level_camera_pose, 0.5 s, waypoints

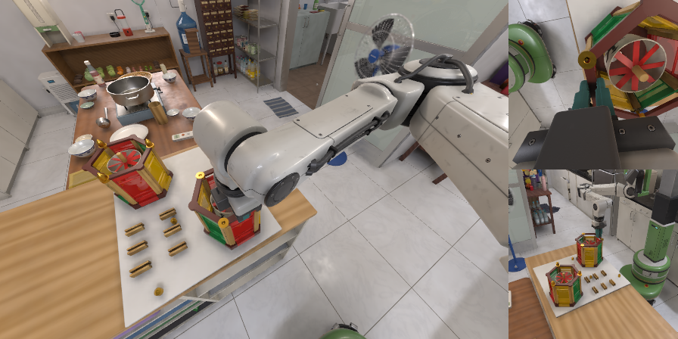R -31 369 168, 0 100 0, -51 0 86, 13. Base. Camera 1404, 0 78 62, 100 0 0
R492592292500600500449500586013 B500500500

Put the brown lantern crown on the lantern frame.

R492595292500600500449500586000
